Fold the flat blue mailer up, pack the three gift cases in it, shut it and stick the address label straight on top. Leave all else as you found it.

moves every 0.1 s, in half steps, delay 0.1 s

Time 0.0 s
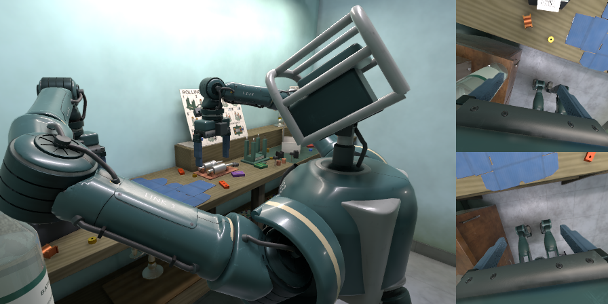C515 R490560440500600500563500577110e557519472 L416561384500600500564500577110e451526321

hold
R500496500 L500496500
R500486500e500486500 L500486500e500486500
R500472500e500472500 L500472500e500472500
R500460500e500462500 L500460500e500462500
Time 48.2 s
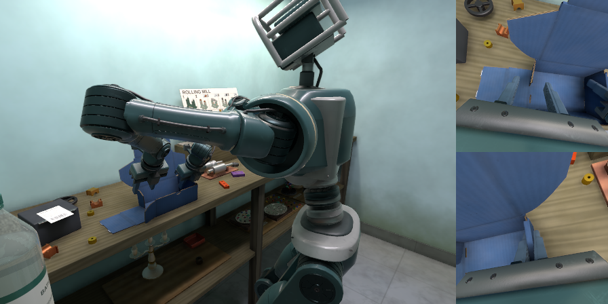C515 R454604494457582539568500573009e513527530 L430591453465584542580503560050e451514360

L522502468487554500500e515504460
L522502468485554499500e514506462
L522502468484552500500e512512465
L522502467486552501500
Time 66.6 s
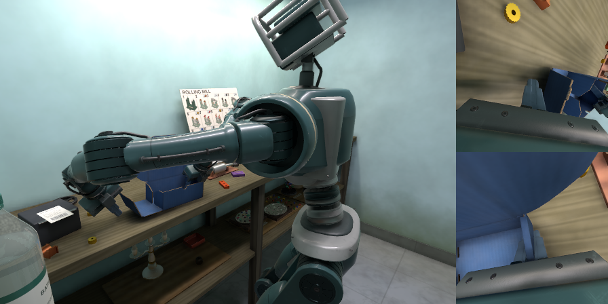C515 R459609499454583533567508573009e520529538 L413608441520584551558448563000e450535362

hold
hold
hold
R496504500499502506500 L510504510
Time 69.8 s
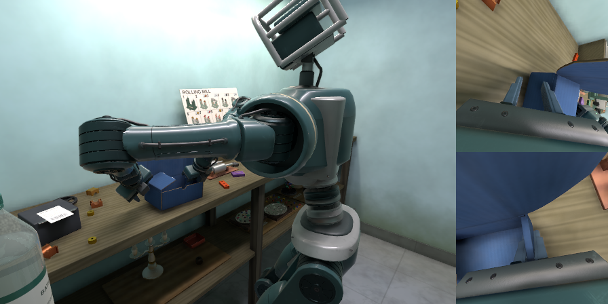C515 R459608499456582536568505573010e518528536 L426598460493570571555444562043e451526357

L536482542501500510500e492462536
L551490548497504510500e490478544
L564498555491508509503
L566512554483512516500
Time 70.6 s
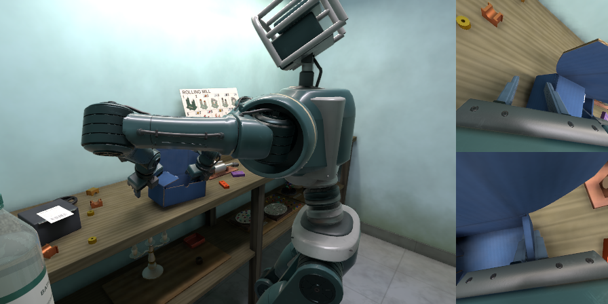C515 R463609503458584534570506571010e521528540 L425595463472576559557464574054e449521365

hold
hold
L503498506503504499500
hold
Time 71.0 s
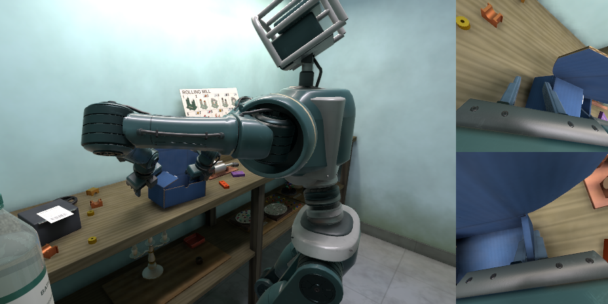C515 R462609502459584535570505571009e521528540 L426596464473576559558464573045e449521365

L504498505
hold
hold
R498504495505500498500 L499498502
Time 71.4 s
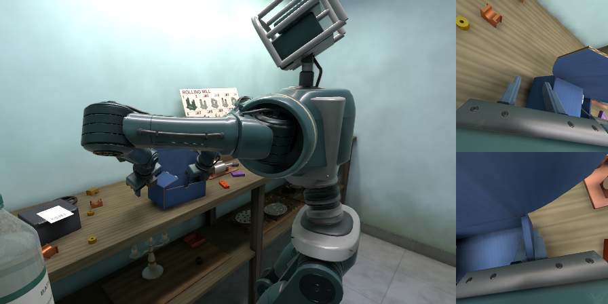C515 R462609502459584535570505571009e521528539 L426596464473576559558464573045e449521364

R498504495508500498500 L493498496501504498505
R498506495508500498500 L487502495502514496500
R497508496510500499500 L483506498502524496500e501494498
L486502501509522491500
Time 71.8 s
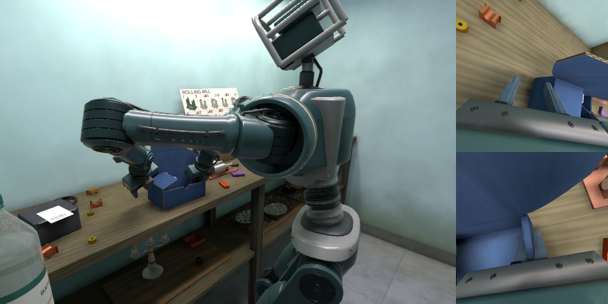C515 R462609502460583538571502571009e520528538 L424596463479576561563463568050e449519364

R498510499508502502500 L493496501517510484500
R498512499508502502500 L499490502520502479500
R500512500 L504486505520500479500
R500512500 L504490505515500485500
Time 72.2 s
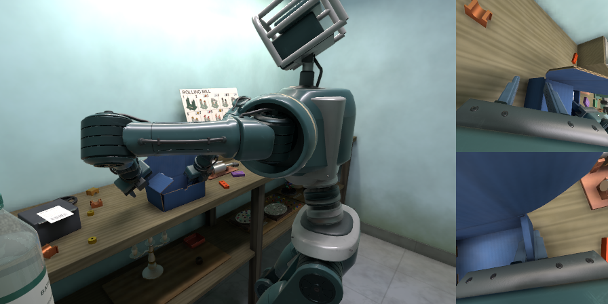C515 R462609502462583540571499570009e518528536 L423594463492570571562447558050e450525360

hold
L500500500501500498500
L500500500
hold
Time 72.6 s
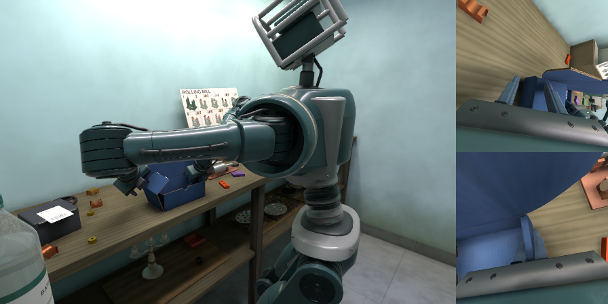C515 R462609502462583540571499570009e518528536 L424593464495566575560442556050e451529358

hold
L509502505502498496500
L519504510503496495500
L525504518
L528504524498500499503
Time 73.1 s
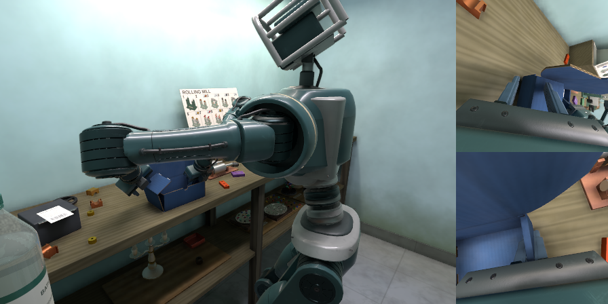C515 R462609502462583540571499570009e518528536 L426593465495566575557440556050e451529358

L525504525495500504500e490456540
L522502523491500509500e490440552
L518504521486500513500e493448551
L519510519483500516500e494476540
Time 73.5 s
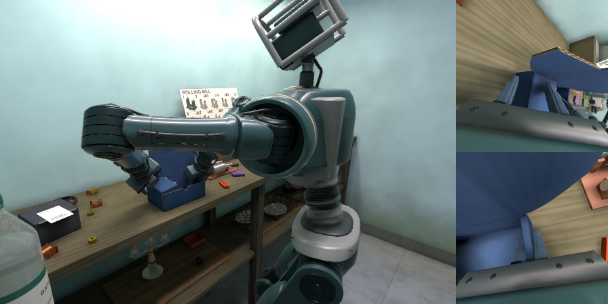C515 R462609502462583540571499570009e518528536 L432594470493568573559444558053e449520366

L514520512474500522500
L505526507470500530500
L502520505480500521500
hold
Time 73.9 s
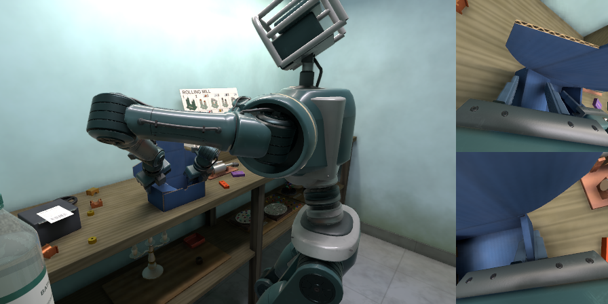C515 R462609502462584540571499570009e518528536 L434597472480577560567466566053e448518374

hold
hold
L501516498490500510500
L499528497480500521490
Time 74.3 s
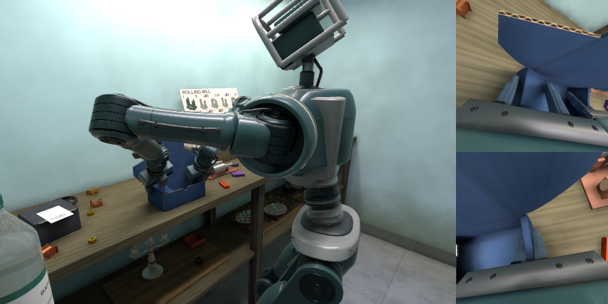C515 R462609502462583540571499570009e518528536 L434598472477579558568471567054e447518376

L494530494477500522490
L489524492482500517490
L491522491487500511490
L490518490492498507477
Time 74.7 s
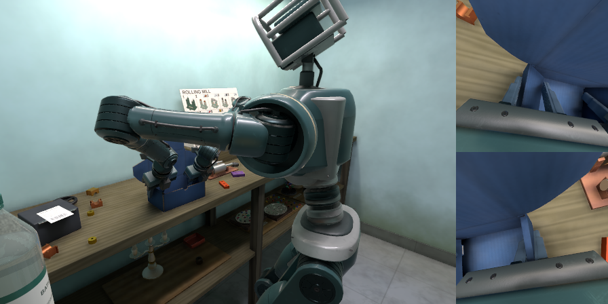C515 R462609502462583540571499570009e518528536 L434603471465582546571491570041e447520382

L489512492494500506500
L490510493494500506490
L492510493496500503490
L494510494497500501491
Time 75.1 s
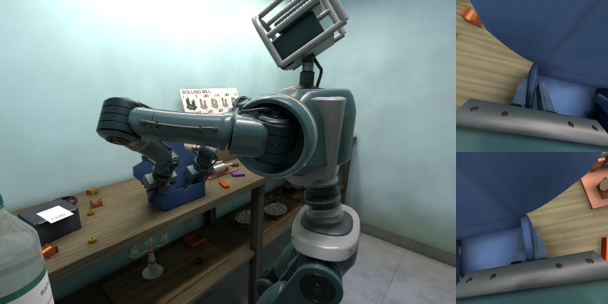C515 R462609502462583540571499570009e518528536 L432605470460582542571499570019e447520384

L496508498498500499494
hold
hold
L500506500500500500495
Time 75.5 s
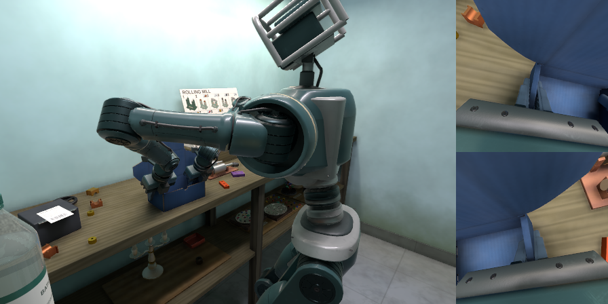C515 R462609502462584540571499570009e518528536 L431606469460582541571500570011e447520384

L500504500500500500495
L500504500501500498495
hold
hold
